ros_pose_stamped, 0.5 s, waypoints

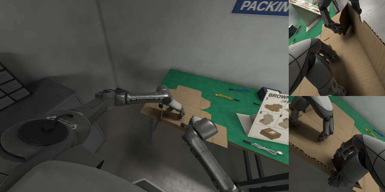R 551 -79 846, 0 0 -100, 100 1 0, 48, tips 13 19 134, 25 84 136, 7 81 135, -11 82 132. L 624 44 818, 1 -1 -100, -20 98 -1, 74, tips 11 -5 133, 25 -95 135, 6 -96 135, -11 -97 132. Base. Head 27 45. Camera 125 37 1471, 63 32 -70, 45 -89 0
right_pose: {position: {x: 0.5512, y: -0.0792, z: 0.8456}, orientation: {x: -0.702, y: -0.712, z: -0.001, w: 0.000}}
right_gripper: {position: 0.0480}
right_thumb: {thumb_x: 0.0133, thumb_y: 0.0185, thumb_z: 0.1343}
right_index: {index_x: 0.0246, index_y: 0.0842, index_z: 0.1359}
right_middle: {middle_x: 0.0066, middle_y: 0.0812, middle_z: 0.1355}
right_ring: {ring_x: -0.0111, ring_y: 0.0817, ring_z: 0.1315}
left_pose: {position: {x: 0.6240, y: 0.0443, z: 0.8177}, orientation: {x: -0.102, y: 0.995, z: -0.004, w: 0.004}}
left_gripper: {position: 0.0743}
left_thumb: {thumb_x: 0.0112, thumb_y: -0.0051, thumb_z: 0.1334}
left_index: {index_x: 0.0246, index_y: -0.0955, index_z: 0.1353}
left_middle: {middle_x: 0.0063, middle_y: -0.0957, middle_z: 0.1347}
left_ring: {ring_x: -0.0112, ring_y: -0.0965, ring_z: 0.1316}
base: {forward: 0.0000, left: 0.0000, turn_left: 0.000}
head: {pan: 0.469, tilt: 0.781}

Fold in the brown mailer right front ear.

right_pose: {position: {x: 0.5583, y: -0.0842, z: 0.8791}, orientation: {x: -0.702, y: -0.712, z: 0.000, w: 0.001}}
right_gripper: {position: 0.0362}
right_thumb: {thumb_x: 0.0133, thumb_y: 0.0265, thumb_z: 0.1333}
right_index: {index_x: 0.0245, index_y: 0.0803, index_z: 0.1348}
right_middle: {middle_x: 0.0066, middle_y: 0.0768, middle_z: 0.1347}
right_ring: {ring_x: -0.0111, ring_y: 0.0753, ring_z: 0.1315}
left_pose: {position: {x: 0.6221, y: 0.0451, z: 0.8072}, orientation: {x: -0.103, y: 0.995, z: 0.001, w: 0.000}}
left_gripper: {position: 0.0730}
left_thumb: {thumb_x: 0.0112, thumb_y: -0.0079, thumb_z: 0.1338}
left_index: {index_x: 0.0245, index_y: -0.0957, index_z: 0.1354}
left_middle: {middle_x: 0.0064, middle_y: -0.0958, middle_z: 0.1355}
left_ring: {ring_x: -0.0112, ring_y: -0.0964, ring_z: 0.1316}
base: {forward: -0.0005, left: 0.0000, turn_left: 0.000}
